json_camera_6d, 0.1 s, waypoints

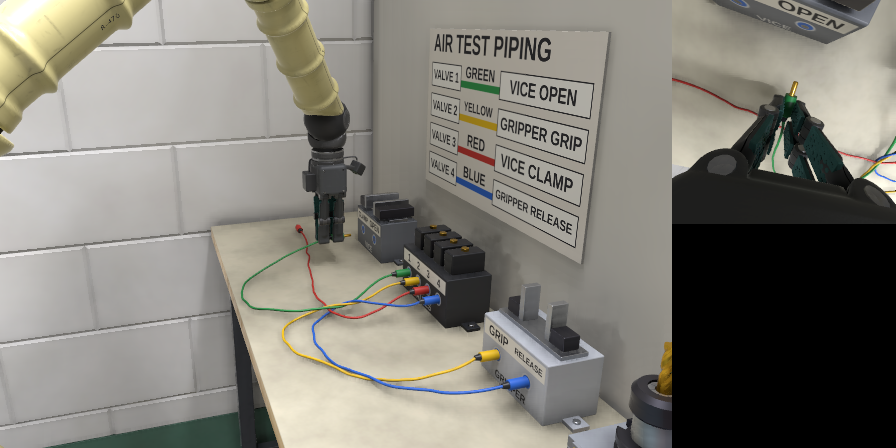R -14 18 1245, 2 95 32, 29 30 -91, 12. Base. Camera 479, -1 -95 -32
{"arm": {"position": [-0.014, 0.018, 1.245], "rotation": [0.958, -0.106, 0.266, 0.286, 0.301, -0.910], "gripper": 0.012}, "base": [0.000, 0.000, 0.000]}

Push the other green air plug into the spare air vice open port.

{"arm": {"position": [-0.005, 0.020, 1.240], "rotation": [0.958, -0.111, 0.264, 0.285, 0.297, -0.911], "gripper": 0.000}, "base": [0.000, 0.000, 0.000]}
